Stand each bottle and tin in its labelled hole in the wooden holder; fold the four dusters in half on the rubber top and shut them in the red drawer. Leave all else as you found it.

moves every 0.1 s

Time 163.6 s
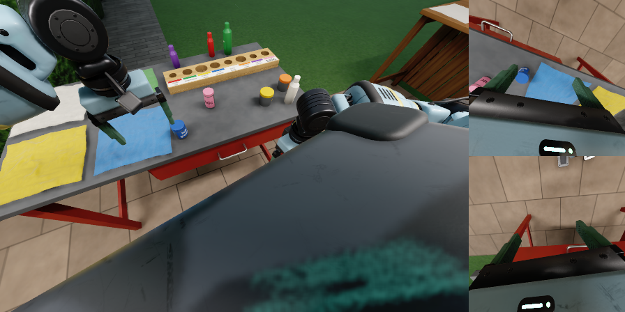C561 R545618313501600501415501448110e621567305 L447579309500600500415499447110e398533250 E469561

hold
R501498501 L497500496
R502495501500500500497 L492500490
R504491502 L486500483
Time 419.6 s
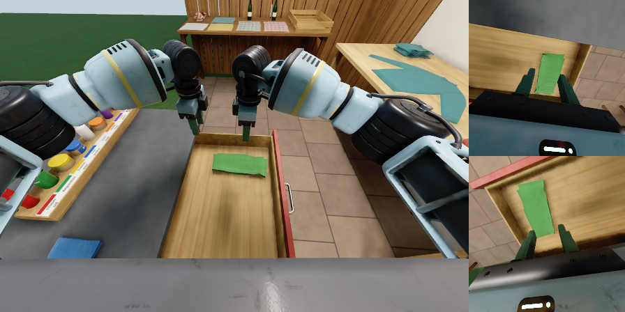C552 R510595346500600501487501401045e573550299 L469595352500600501513499599046e415543298 E500552

B496503538
B495504544
B494505550
B494505555
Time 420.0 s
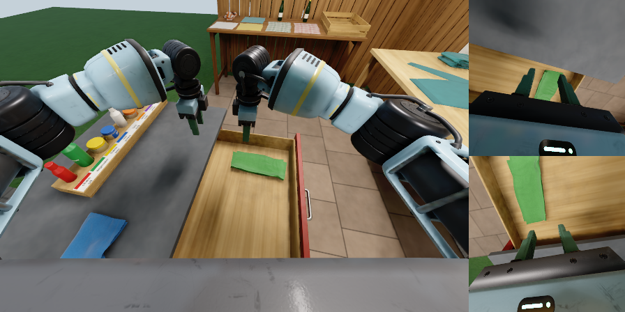C552 R510595346500600501487501401045e572550300 L469595352500600501513499599046e414543297 E500552

B493505560
B493506563
B492506567
L500500499499501500500 B492507571
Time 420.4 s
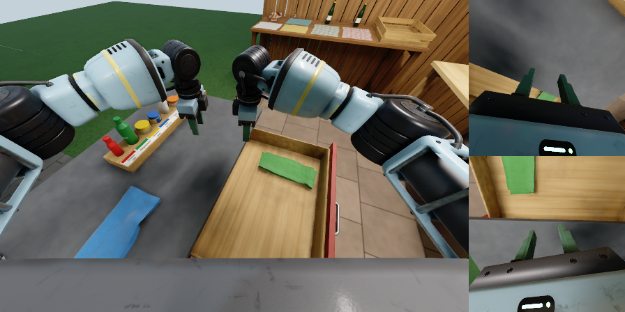C552 R510595346500600500486500401045e575550299 L469595352500600501513499599046e417543299 E500552

B491507575
L500500500500500500500 B491507579
B491507580
B491507582
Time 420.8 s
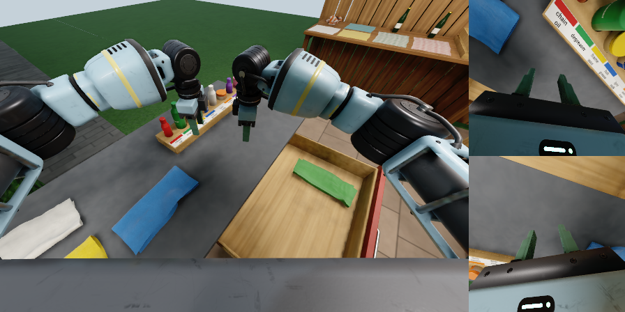C552 R510595346500600500486500401045e572550300 L469595352500600500513500599046e414543297 E500552

B490507582
B490508583
B490508582
B490507584
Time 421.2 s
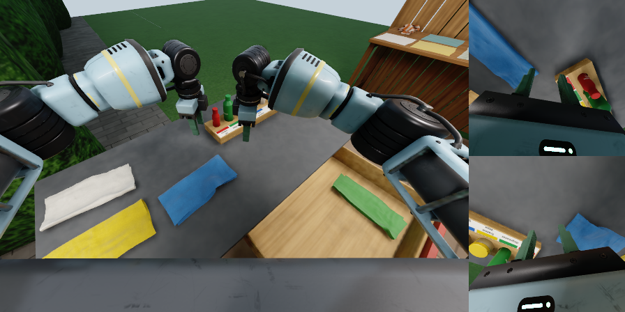C552 R510595346500600500486500401045e576550298 L469595352500600500513500599046e418543300 E500552

B491507582
B491507579
B491507578
B491507576
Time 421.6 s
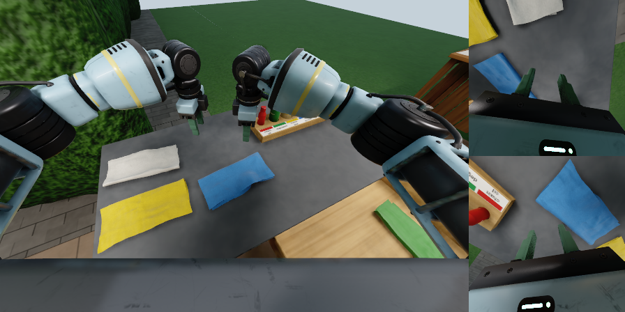C552 R510595346500600500486500401045e575550298 L469595352500600500513500599046e418543300 E500552

B492507573
B492506568
B493505564
B493505560
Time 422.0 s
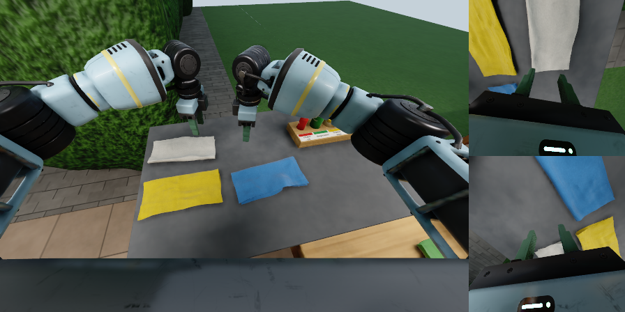C552 R510595346500600501486501401045e574550299 L469595352500600500513500599046e417543299 E500552

B494505555
B494505550
B495505545
B496504539
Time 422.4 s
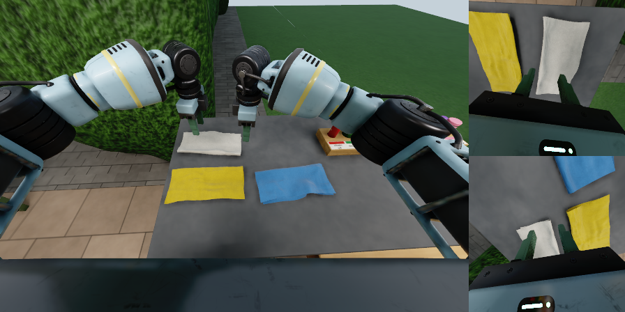C552 R510595346500600501486501401045e574550299 L469595352500600500513500599046e416543298 E500552

B497503532
B497502527
B497502521
B498501514
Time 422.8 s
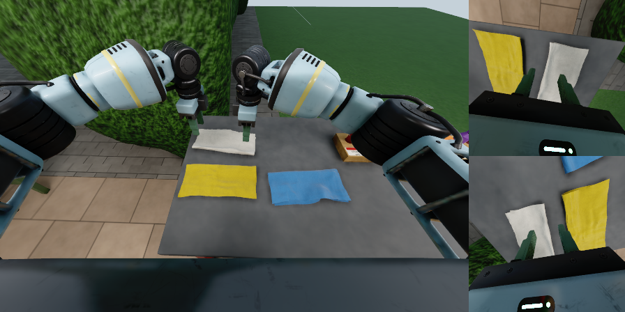C552 R510595346500600501486501401045e573550300 L469595352500600500513500599046e415543297 E500552

B499501507
hold
hold
hold
hold
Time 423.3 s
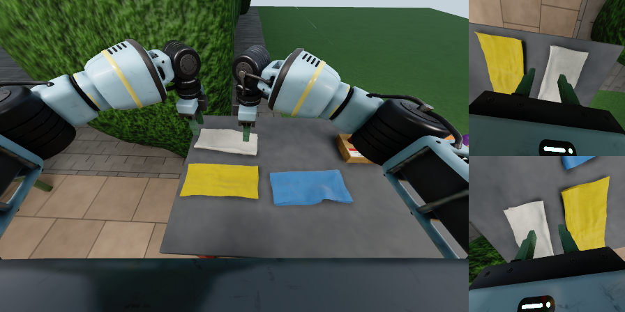C552 R510595346500600501486501401045e572550300 L469595352500600500513500599046e414543297 E500552

R500505501 L500505501
R501511503501500500500 L501511503501500500500
R501518504502500500500 L501518505502500500500
R502522505502500500500 L501523506503501500500
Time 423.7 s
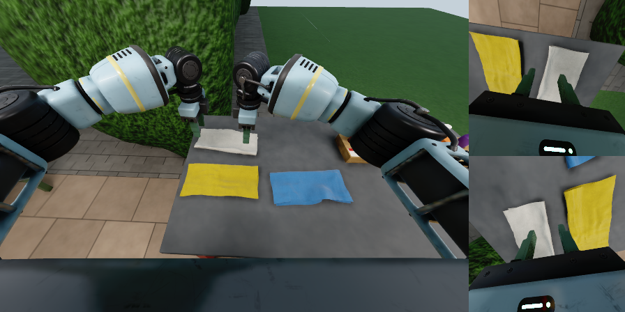C552 R511600347500600502486502401045e572552300 L469599353500600502513498599046e415546297 E500552

R502526506503501499500 L501528506503501499500
R502528506503501499500 L501529506503500499500
R501531505502500500500 L501530506502500500500
R501529504502500500500 L502530505502500500500
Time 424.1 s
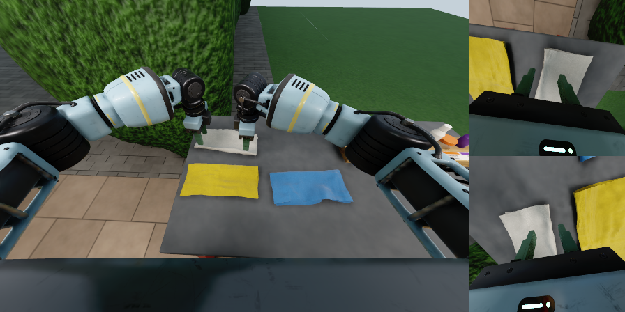C552 R512612350501600506486506401045e572558299 L470612356501600506514494599046e416552297 E500552

R501526502 L501527502
R500521501 L500522500e502507499
R500516500 L500516500
R500511500 L500511501
